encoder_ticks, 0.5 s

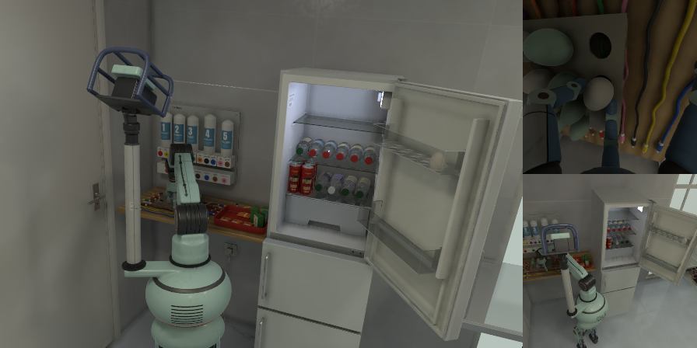R joints -11 53 64 -9 44 -105, 701 116 51, 28 -5 -96, -50 84 -19, 96, tips 0 -45 147, 97 56 127, -8 8 148. Torso joints 317. Base. Camera -1417 -57 925, 94 -14 -31, -12 -99 7
1919,2648,2773,1940,2549,854,96,0,-45,147,97,56,127,-8,8,148,317,0,0,2048

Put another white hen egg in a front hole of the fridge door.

1918,2569,2761,1952,2637,837,81,0,-35,145,98,56,126,-4,-1,145,317,0,0,2048
